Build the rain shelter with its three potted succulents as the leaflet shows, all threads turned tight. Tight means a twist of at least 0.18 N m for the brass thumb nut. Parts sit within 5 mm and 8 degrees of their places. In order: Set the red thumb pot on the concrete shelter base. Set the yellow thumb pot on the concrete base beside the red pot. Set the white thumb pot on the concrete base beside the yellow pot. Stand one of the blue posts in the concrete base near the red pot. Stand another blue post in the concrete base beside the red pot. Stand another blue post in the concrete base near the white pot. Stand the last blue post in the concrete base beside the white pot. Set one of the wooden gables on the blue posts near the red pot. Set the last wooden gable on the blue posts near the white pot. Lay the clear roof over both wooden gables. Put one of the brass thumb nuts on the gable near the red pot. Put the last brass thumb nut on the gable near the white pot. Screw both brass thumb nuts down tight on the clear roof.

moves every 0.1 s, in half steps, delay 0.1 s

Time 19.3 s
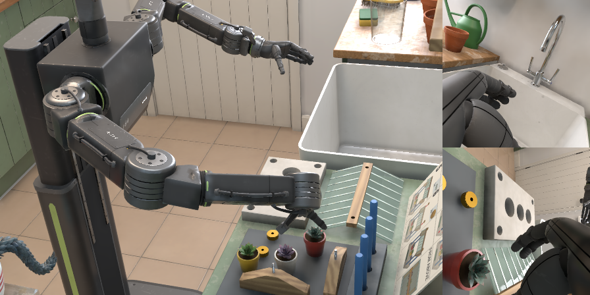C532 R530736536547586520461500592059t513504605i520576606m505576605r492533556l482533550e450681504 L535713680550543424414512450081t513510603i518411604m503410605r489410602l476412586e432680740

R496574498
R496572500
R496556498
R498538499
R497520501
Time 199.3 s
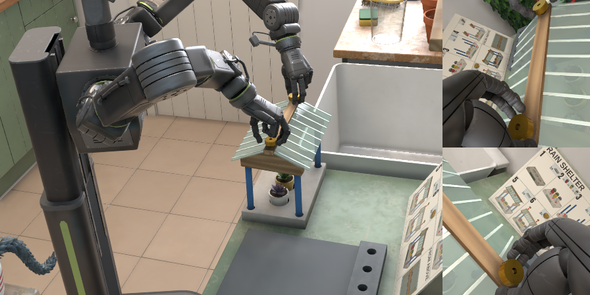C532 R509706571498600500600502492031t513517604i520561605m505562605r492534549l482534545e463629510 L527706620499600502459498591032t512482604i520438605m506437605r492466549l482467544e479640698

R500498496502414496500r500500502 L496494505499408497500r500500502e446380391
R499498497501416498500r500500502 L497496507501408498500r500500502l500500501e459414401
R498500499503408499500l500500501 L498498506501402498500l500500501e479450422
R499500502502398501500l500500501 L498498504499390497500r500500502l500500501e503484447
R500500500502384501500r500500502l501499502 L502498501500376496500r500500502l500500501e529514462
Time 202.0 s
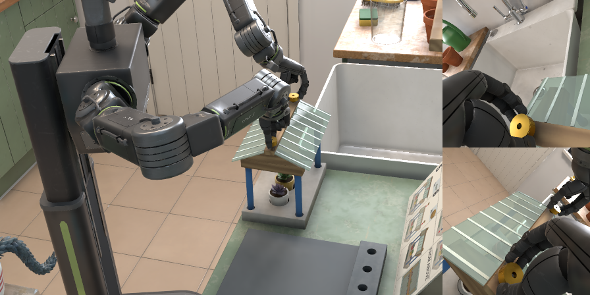C532 R510705570500600500515500599021t513522605i520555606m505556606r492534556l482533550e460656491 L528705621500600500409500458022t512478605i520445605m506444606r492466555l482467550e478624671

R499500502500540500500t501512496i499497498m500494497r500500497l500500498 L494500498500542500500t501491497i499501499m500502498r500500497l500500498
R499500502498568499500t501511497i499496499 L494500498500574500500t501490498i500505499m500505499l501500498
R497500503498596499500t501509498r500500498l501500498 L494500498498604499500m500505499l501500498e499542606
R496498505498618499500m499493498r500500498l501500498e485472500 L495500502498628499500i499506499m500505499r500500498l501500498
R496498505500628500500r499500498 L496500505498638499500t499491498r500500498l500500498
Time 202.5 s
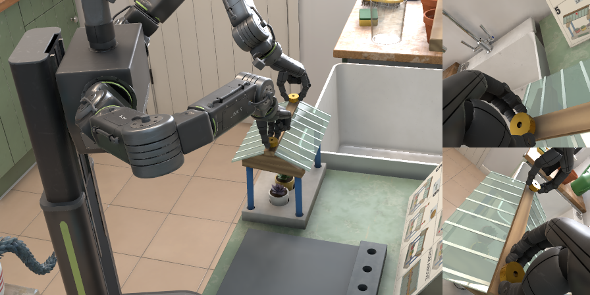C532 R510706570500600499553501585019t512524604i519554604m506557605r492534552l483533547e456654490 L527706620499600500400499500021t514476604i520443605m505443605r492466552l483467548e477627681

R498498504501630498500r499500498l500500498 L498500504498642499500t499490498m500505499r500500498l500500498e497576605
R501500503502630496500 L501500503498640499500r500500498l500500498e511606593
R502500501502630496500m500494498r500500498l500500498e558432570 L503500503496640498500
R501500503502630496500e564412596 L503502503496640498500t499490497r500500498l500499498
R499500502499632497500e559382633 L503502503496644500500
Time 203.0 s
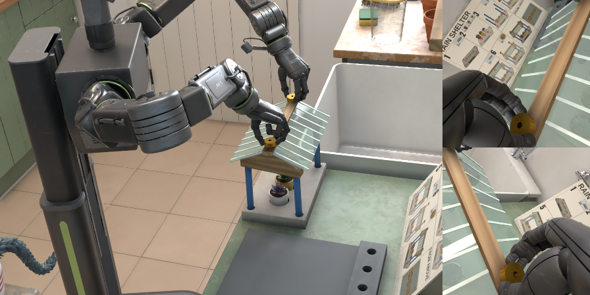C532 R509706570499600500599501513019t512524604i519554604m505556605r492533549l482533545e460646496 L527706620499600502443497582020t514476604i519444605m505444605r492466550l482467545e478643701

R499500502496632498500e543360667 L499502502495646502500
R498500499496634500500r500501499l500501499e522354696 L497502501495646502500r499499499l500499499e556576443
R499500497496632500500e505378700 L496502498495644502500
R497498497496620498500e500416671 L494502498495628502500e549512408
R499498497496602498500 L493504495497610503500e531442394
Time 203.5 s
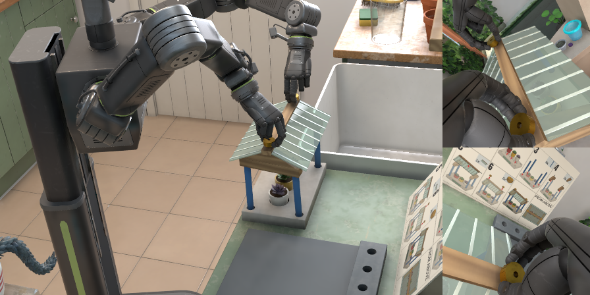C532 R510706571499600501572501431019t512524604i519554604m505556605r492534548l482534543e467621526 L527706621501600501536498593020t513476604i519444605m505444605r491466548l482465543e487661697

R498500499498572499500r500501499l500501499 L495500496499578502500r500499499e512410403
L499500497
R496500498500518500500
hold
hold
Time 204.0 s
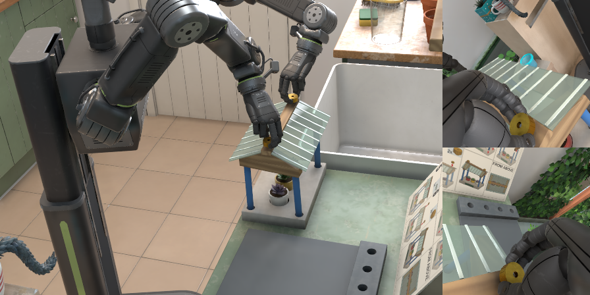C532 R510706570500600500539500408019t513524604i519554604m505556605r492535547l482535542e468616542 L527706620500600500571500570020t513476604i519444605m505444605r491465547l482465543e491651682

Rt501506499i500499500m500496499r499501500
hold
Rl500500501
R499500497
R499502497
Rt501507499i500498500m499494499
hold
Rt501508498i500497499m500494498
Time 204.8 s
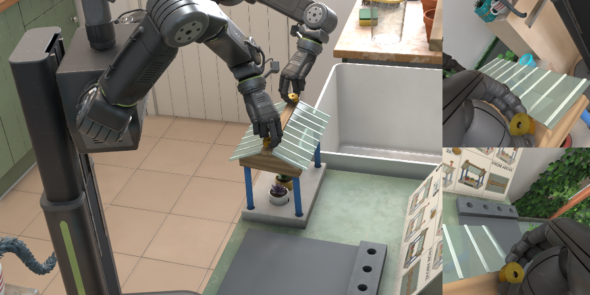C532 R510706570500600500539500408019t512523604i520554605m505556605r491536547l481535543e468616542 L527706620500600500571500570020t513476604i519444605m505444605r491465547l482465543e491650682

Rt501510497m500494497
Rt501511497i499497499m500493497
R498500499500498500500t501508498m500495498 L498500499t499493498i500504499m500504499r500499500
R498500499500494500500t500502500i500499500m500498500 L498500499500494500500t500498500i500501500m500501500r500499500e499494497
R498498499500488500500t500499500i500501500m500501500 L498500499500488500500t500501500i500499500m500499500r500501500e497492503
R498498499500478500500t500498500i500501500m500501500 L496498498500478500500t500501500i500498500m500498500r500501500e496500516
R498498499500464500500t500498500i500502500m500502500 L497498501500464500500t500502500i500498500m500498500e492510534
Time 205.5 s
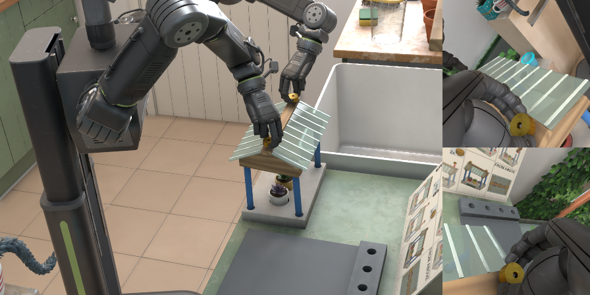C532 R510706570500600500543500409021t513522604i520554605m505557605r491536547l481535543e468616541 L527706620500600500569500573023t513478604i520443605m505443605r492465547l482465543e490649682

R498498499500430500500t500498500i500503500m500503500e477496456 L497498501502430501500t500502500i500497500m500497500e482522568
R496498500500396500500t500495500i500506500m500505500r500500501l500500501e476514407 L497498501500394500500t500504500i500496500m500496500e468522593
R496498500500370500500l500499503e479552353 L496496500500368500500t500504500r500501503l500500502
R493500501500358500500i500504501r500498505l501498504e482600310 L496494498498356499500l500501503
R496500500503354499500r500499503l501499503e477646297 L497494497496352498500t500502500m500499500r500501506l501502505e438414535
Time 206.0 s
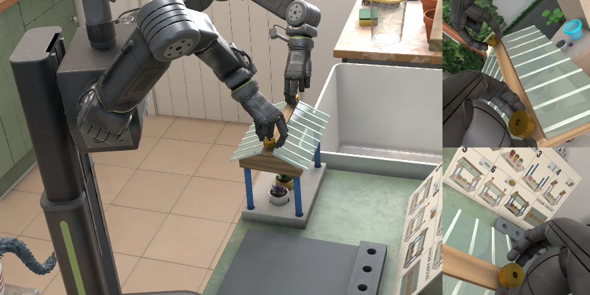C532 R510706570498600500586501448032t513517604i520560605m505562605r491536549l481534545e464617529 L527706621500600502516498599031t513482604i520438605m505438605r492466549l482465544e486651695

R497500497503358497500l500500502e468670313 L496496494496356498500l500501503
R500498494502376496500i500501500r501499503l500500501e462658352 L496496494494374498500l500500503
R501498492502396494500l500500501 L494496498494394498500r500500502l500500501e439350392
R500498494502412496500l501500501 L496496505498408499500l500500501e448384391
R501498498503412499500r500500502l501499502 L496496509500408500500l500500501e461418401
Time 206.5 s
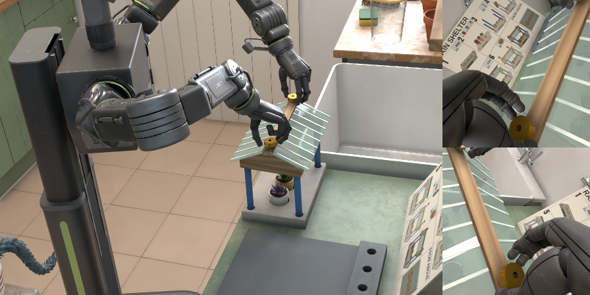C532 R509706570499600499594501533034t513516604i520563605m505563605r492533554l482534548e459644496 L527706619499600500433499575033t513483604i520438605m505438605r492467554l482467549e474627691

R499498502502402501500 L499498508500400500500r500500501e480454424
R501498503503392499500 L500498504501388498500e505486448
R502498501503378499500 L504498502502374496500l501501501e531518463
R502498501503370499500 L502496501502366494500e553540468
R501498503503374499500 L502496501502372496500e560550466
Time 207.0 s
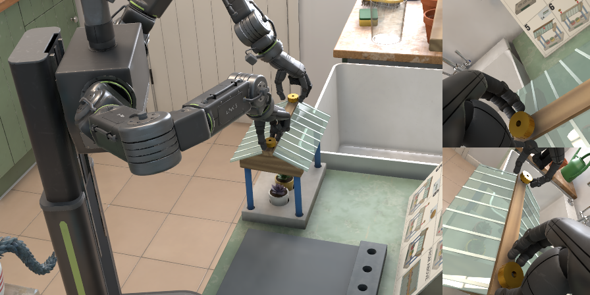C532 R509706569500600498549502587034t513516604i520563605m505563605r492534555l482533550e455653490 L527706620498600500401498511033t513483604i520438605m505438605r492467555l482467550e470618677

R498496504504392500500 L499496502502390496500
R498496506504426500500 L497498503501426498500
R496496505504460502500 L495498502503460499500t500501500
hold
hold
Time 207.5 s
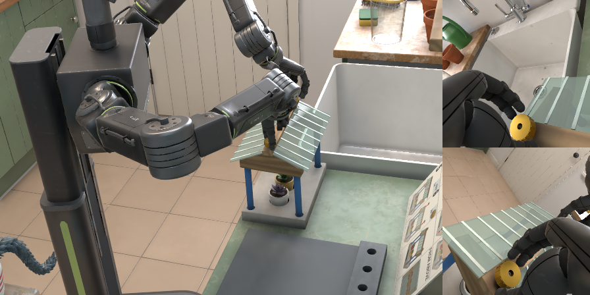C532 R510706570500600500493500600034t513516604i520563605m505563605r492534555l482533550e463657493 L527705620500600499411500454034t513484604i520438605m505438605r492467555l482468550e478624670

hold
L498500504
hold
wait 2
R498498504
hold
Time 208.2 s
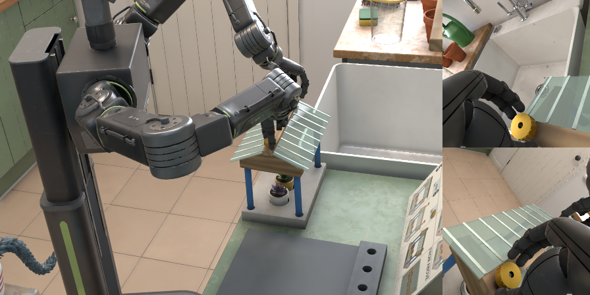C532 R510706570500600500492500600034t513516604i520563605m505563605r492534555l482533550e463658493 L527705620500600500412500453034t513484604i520438605m505438605r492467555l483468550e478624669

hold
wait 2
R496498498498506499500t500505500i500494500m500494500 L497500501500504500500t500495500i500505500m500506500
R493498497498510499500t500511500i500489500m500489500 L497500501500510500500t500489500i500511500m500511500
R493498497500516500500t500504500i500498500m500498500 L497500501500516500500t500489500i500511500m500510500
R494500500500518500500t501507499i500498499m500498499r500500498l500501499 L497498503500520500500t500497499i500502499m500501499
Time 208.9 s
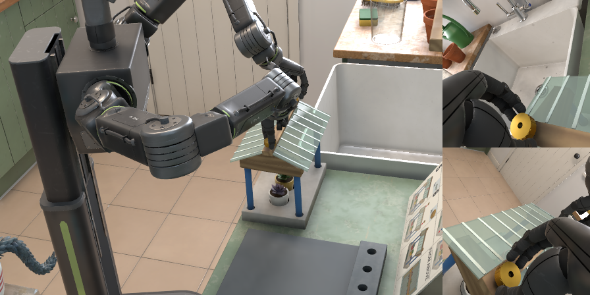C532 R510706570500600500495500600024t513520605i520557606m505557606r492534555l482533550e463657493 L527706620500600500411500455024t513480604i520443605m505443605r492467555l482468550e478624670

R498500504500528500500t501511497i499496498m500497498l500500498 L498498504500528500500t500493498i500500499m500501498r500499498l500500498
R501500507500542500500t501510497r500500497 L498500504498542499500t500489496i499502498m500503497r500500497
R501498507498574499500t501510497i499493498m500495498l501500498 L499498502498574499500t500490497l501500498
R500498506498606499500i499493499r500500498l501501498e462470488 L497498501498604499500t500490498i499506499m500506498r500500498l501500498e499544610
R496498505500628500500t502509498r500500498 L497498503500628500500t500491498r500500498l501500498
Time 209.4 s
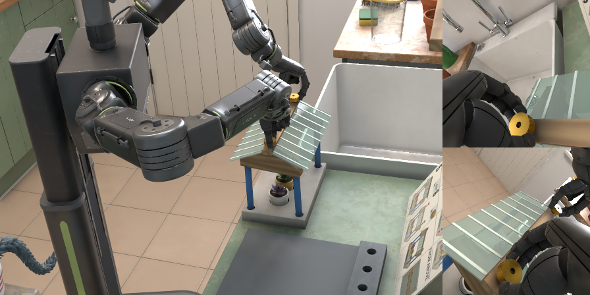C532 R510706570500600500518501598019t512524604i520557605m505556605r492533553l482533548e459657491 L527706620500600500403500477020t513476604i520444605m505444605r492467553l483468548e478625676

R496498505501638498500i499494499r500500498l500500498e484468502 L496498505498638499500r500500498l500500498
R498498506503640497500 L498500506498642499500r500500498l500500498
R500500504502640496500t503510497r500500498l500500498 L501500503496640498500e509602593
R501500503502640496500e557436565 L503500503496640498500t499490498r500500498l500499498
R501500503500642496500e570410597 L503500503496640498500
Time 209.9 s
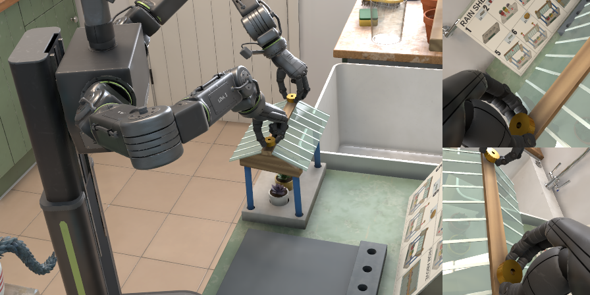C532 R509706570498600499589502546019t511524604i520556605m506556604r492533550l482533545e457650492 L526706620498600502422498563020t514477604i520445605m505444605r492467550l483467545e477638698

R501500503499642497500r499501499l500501499e565376634 L502500505496642500500
R499500502496644498500e550354671 L499500502496644500500t499490497r500499499l500499499
R499500497496644498500e529350701 L497500501495646502500e556578443
R500500496494644500500t504510498r500501499l500501499e508368714 L496500498495646502500e558554418
R500498496494630498500e504412682 L495502496497630503500e549512408
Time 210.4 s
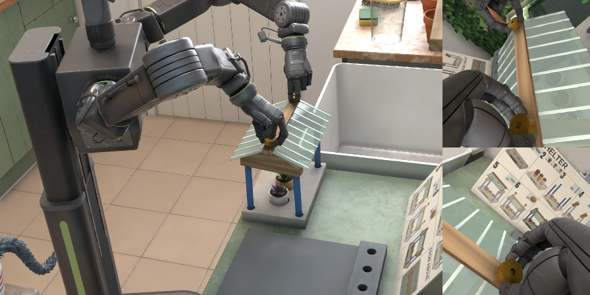C532 R510706571498600502588502453019t511524604i520556605m505555604r491534548l482534544e467627517 L527706621501600502507498600020t513477604i520445605m505445605r492466548l482466543e485659700

R499498497496610498500e506452641 L494502493497610503500m500505499r499499499l500499499e532444392
R498498499496578498500 L496500494499578502500e512412403
R496500498498544499500 L499498497
hold
Rm499497499r500501499
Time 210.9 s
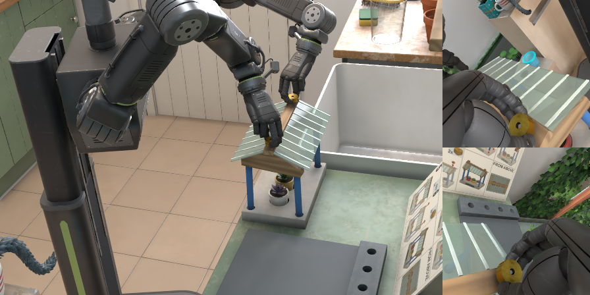C532 R510706570500600500538500407019t513524604i520556605m505555604r492535548l482535543e468615543 L527706620500600500570500572020t513477604i520445605m505445605r491465547l482465543e491652683

hold
hold
hold
R498500499500496500500t501507498i500496499m500498500 L496498498500496500500t499493498i500503499m500504499r500499500
R498498499500488500500t500502500i500499500m500499500 L498498499500488500500t500498500i500501500m500501500
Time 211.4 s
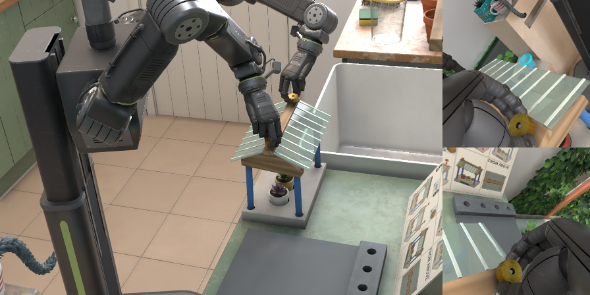C532 R510706570500600500536500407019t513524604i520556605m505555604r492536547l482535543e468615544 L527706620500600500571500570020t513477604i520445605m505444605r491465547l482465543e491650682

R498498499500480500500t500499500i500501500m500501500 L498498499500480500500t500501500i500499500m500499500r500501500
R498498499500466500500t500498500m500501500 L498498499500468500500t500501500i500498500m500499500r500501500
R498498499500438500500t500498500i500502500m500502500 L498498499500440500500t500502500i500498500m500498500e484512554
R498498499500406500500t500498500i500502500m500503500e477508421 L497498501500408500500t500502500i500497500m500497500e473522584
R496498500500382500500t500495500i500504500m500505500r500500501l500500501e479536374 L497498501500386500500t500505500i500494500m500495500r500500501l500500501
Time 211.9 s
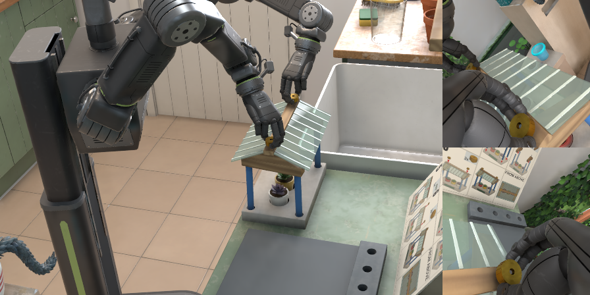C532 R510706570500600500556500417024t513521604i520559605m505557605r492536547l482535543e467615540 L527706620500600501554499584024t513479604i520443605m506442605r492465547l482465542e489650686

R495498502500372500500r500499503l500499503e484572335 L496496500498376499500t500504500r500501505l501502502e452480578
R496498500502368501500t500496500r500497504l501497504e486616310 L496494498498372499500r500500504l500501503
R498500499503368499500i500501500m501502501r500499505l500499503e480652310 L497496497496370498500r500500503l500501505e446422525
R500500496503368499500e469670326 L497496497497370497500r500500502l500501504e447394487
R499500493502370496500r500500502l500500501 L495498496496374498500l500501503
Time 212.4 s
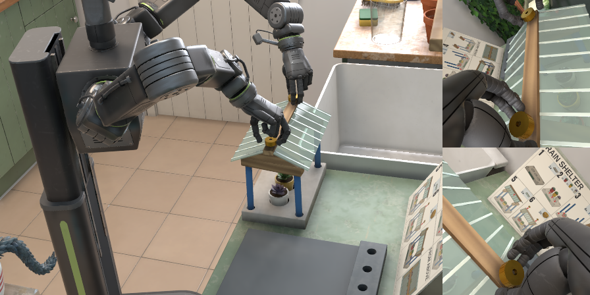C532 R509706571498600500600502491033t512516604i520562605m505562605r492534552l482533547e463629510 L527706621499600502471498596033t513483604i520437605m506438605r492466552l482466547e480644699

R500498494502380496500r500500502l500500501 L494496498496384498500r500500502l501501502
R500498496502392496500l500500501 L495496502498396499500e445368367
R499498497503396497500r500500502l500500501 L496496505500400500500r500500502e464420398
R500498500503390499500l501499502 L500498506501392498500e498478447
R502498501502380501500 L502498505502382496500e530518476
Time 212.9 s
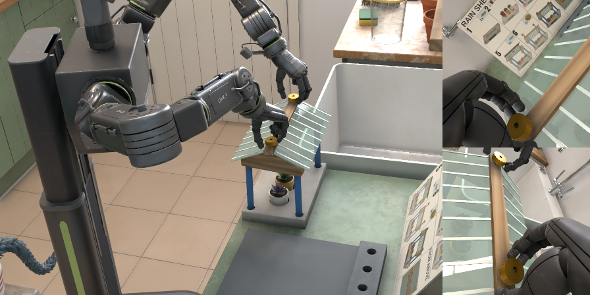C532 R509706570500600499576501565034t512516604i520562605m506563605r492534555l482533548e456650491 L526706620498600500413498549034t513484604i520437605m506438605r492466554l482468550e470619681

R503498503502372501500l500500501 L505498504502374496500r500500501e554546484
R501498503504374502500l500500501 L504496502502374496500e563556474
R500496504506386500500 L500496500502386496500
R498496504506406500500 L497496501502408496500
R496496505504440502500 L495498502503442499500
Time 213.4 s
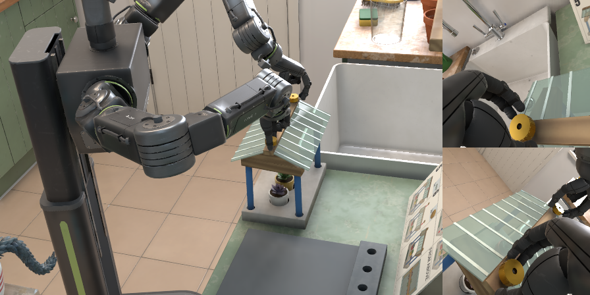C532 R510706570500600499504501600034t512516604i520562605m506563605r492534555l482533550e461656492 L527706620499600499405499470034t513484604i520437605m506438605r492466555l482468550e477625676

R496498505502468501500 L495498502
hold
R497498503
hold
Rt500501500i500498500m500498500 Li500501500m500501500
R497498501500504500500t500506500i500493500m500493500 L497498501500504500500t500494500i500507500m500507500
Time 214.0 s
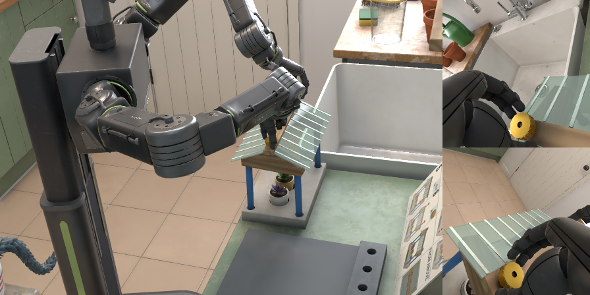C532 R510706570500600500484500599034t512516604i520562605m506563605r492534555l482533550e465658494 L527706620500600500412500453034t513484604i520437605m506438605r492466555l482468550e479626671

R499500502500510500500t500512500i500489500m500488500 L497498501500508500500t500489500i500512500m500512500
R498500504500514500500t500504499i500498499m500498499 L498498504500514500500t500498500i500502500m500501500
R497500503500518500500t501508498i499497499m500497498r500500498l500500498 L498500504500516500500t500495499i499502499m500502499r500500499
R497500503500544500500t501511497i499496498m499495497l501500498 L498500504500542500500t501490497i499503498m499503497r500500497l500500498
R497500501498580499500r500500497e459484479 L497500501498576499500m499505498
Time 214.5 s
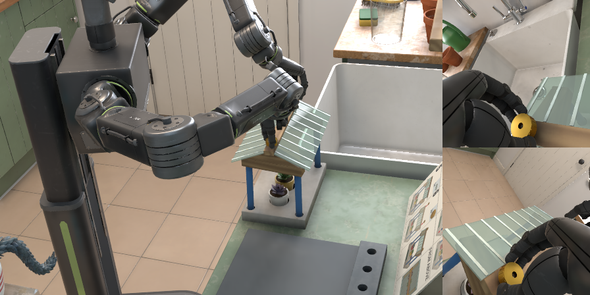C532 R510706570500600500490500600021t513522604i520555605m506557605r492534555l482533550e464658494 L527706620500600500409500458023t513479604i520443605m506443605r492466555l482468550e479626672

R497498501498612499500t501508498i500496499l501500498 L497500501498608499500t500491498i500505499l501500498
R497498503500628500500m500494498r500500498 L497500503498624499500t500491498i499506499m500505499r500500498l501499498e485534609
R496498505503634499500t502509498r500500498l500500498e470470494 L496500505498630499500r500500498
R498498504503634499500r500500498l500500498 L498500504498632499500t499490498r500500498l500500498e495570604
R498500504502636496500t502510498m500493499r500500498 L499500502498632499500r500500498l500500498
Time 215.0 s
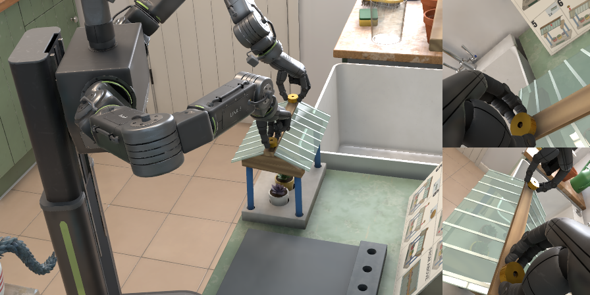C532 R510706570499600499556502583019t512524604i520554604m505556605r492534551l483533547e456653490 L527706620499600500403499523020t513477604i519444605m505445605r492466552l483467546e477631689

R501500503502636496500r500500498l500500498 L501500503496632498500
R501500503500638496500e561436571 L503500503496632498500r500500498l500499498
R501500503499638497500e570412601 L503500503496632498500
R501500503499638497500i499496499r499501499l500501499e563378639 L501500503496632500500
R499500502496638498500e545356673 L499502502496634500500t499490497r500499499l500499499
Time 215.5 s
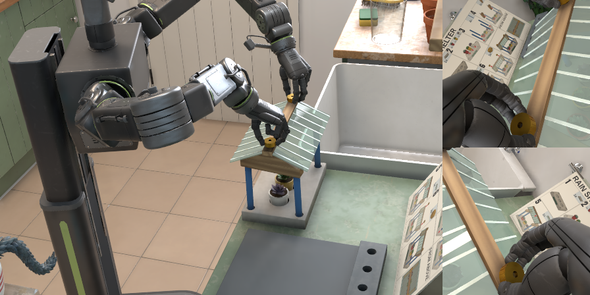C532 R509706570499600501600501505019t512524604i520554604m506556605r492533549l482533544e462643499 L527706620499600502457498590020t513477604i519444605m505445605r492466549l482466544e480649703

R498500499496638498500e523354698 L496502500495634502500e553568446
R497500497494638500500e508378703 L496500498495634502500
R498500495496628498500r500501499l500501499e503416679 L494502498497622503500e546512411
R499500497496612498500e505456639 L493502495498608504500r499499499e531444396
R499498497498580499500 L495500496499578502500e512412403
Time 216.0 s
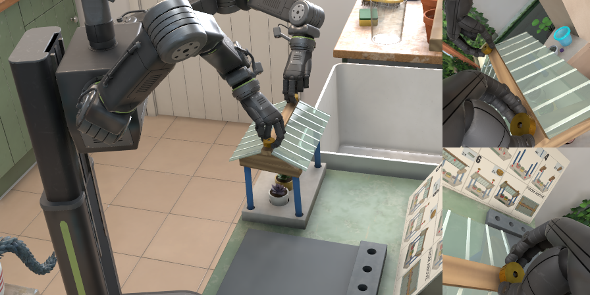C532 R510706570499600501564501423019t512523604i520553604m506556605r491535548l482534543e467618533 L527706621500600500544499590020t512477604i519444605m505445605r492465548l482465543e489662693

R498500499498548499500 L499498497
hold
Rt502509498i500498500m499495498r500501499 L500500500501506498500
Rt502510497i500497499m499494497
L497500501
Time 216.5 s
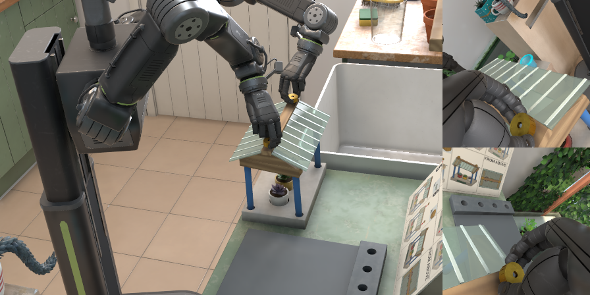C532 R510706570500600500532500405019t512523604i520554605m505556606r491535547l482535543e468615544 L527706620500600500571500570020t512477604i519444605m505445605r491465547l482465543e491650682

Ri499495499m500493498
R498500499500498500500t501507499i499497500m500495499 L498500499500498500500t500493498i500504499m500503499r500499500
R498498499500494500500t500502500i500499500m500499500 L498500499500494500500t500498500i500501500m500501500r500499500
R498498499500486500500t500499500i500501500m500501500 L498498499500488500500t500501500i500499500m500499500r500501500
R498498499500478500500i500502500m500502500 L497498501500478500500t500501500i500498500m500498500r500501500
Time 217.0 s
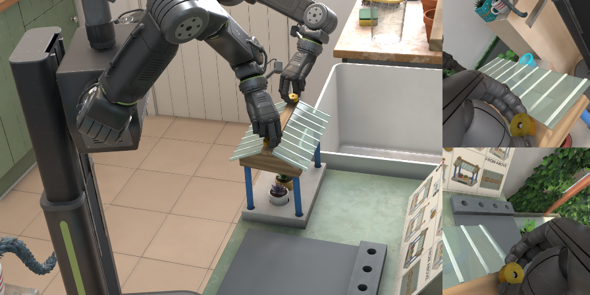C532 R510706570500600500534500406020t512523604i520554605m505556605r492536547l482535542e468615544 L527706620500600500570500571021t512478604i520444605m505445605r491464547l482465543e491650682

R496498498500464500500t500499500i500502500m500502500 L497498501500464500500t500502500i500498500m500498500e491502531
R498498499500436500500t500498500i500503500m500503500 L497498501500436500500t500502500i500497500m500498500e482512560
R496498500500406500500t500495500i500505500m500505500r500500501l500500501 L497498501500406500500t500504500i500496500m500495500r500500501l500500501e472520583
R496498500500384500500t500495500i500505500m500504500r500499503l500499504e479530380 L497498501500384500500t500504500r500500503l500501503
R495498502500372500500i500504500r500498506l500499503e488572337 L496496498498374499500r500501503l501502503e452476573
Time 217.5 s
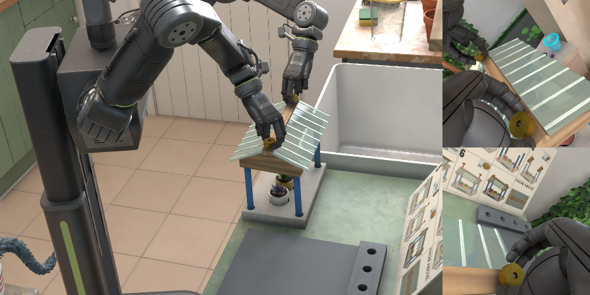C532 R510706570500600500567500426029t512519604i520559605m505561606r492536547l482535543e465615538 L527706621500600501538499592029t512481604i520439605m505440605r491465548l482465543e488651690

R496498500502370501500r500500504l501498503e490610312 L497494497498372499500t501502500r500501506l500501504
R499500497503370499500i500502500r500500502l501499504e483646308 L497496497498370499500i500499500e447420519
R500500496503370499500r500500502e471666325 L498496495498370499500l500500503e447390478
R500500494502374496500 L495496496496374498500r500500502
R500498494502388496500r500500502l500500501 L494496498497388497500e446360395
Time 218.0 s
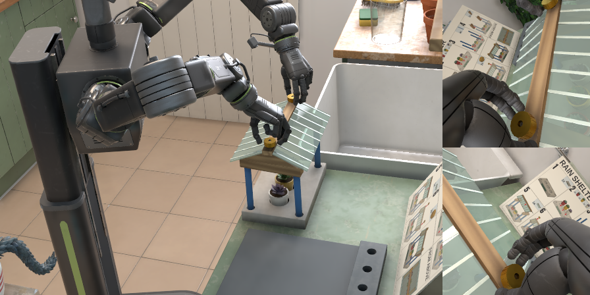C532 R510706571498600499600502506034t512516604i520563605m505563606r492535553l482533549e462634505 L527706620499600502452498588033t513484604i520437605m505438605r492466554l482467548e478639698

R500498496502408496500r500500502l500500501e462572441 L495496502497408497500l500500501e456392399
R499498497503440497500 L498496506499440497500
R499498502503468499500
Rr500499501
hold
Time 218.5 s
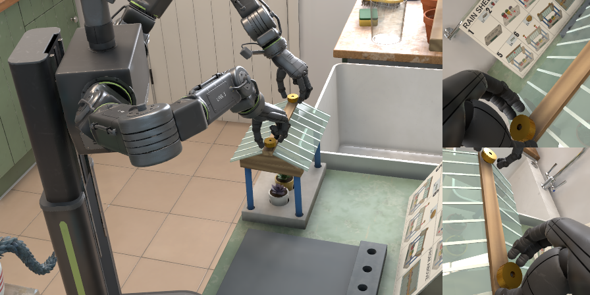C532 R510706570500600500584500554034t512516604i520563605m505563606r492534555l482533550e456649492 L527706620500600500416500554034t513484604i520437605m505438605r492466555l482467550e470620683

hold
Rm500499500
R496500498500502500500t500506500i500495500m500493500 L496498500500506500500t500495500i500506500m500506500
R497500497500506500500t500511500i500489500m500488500 L495500502500510500500t500489500i500511500m500511500e510518524
R496500498500508500500t500511500i500489500m500494499 L495500502500516500500i500511500e513526536
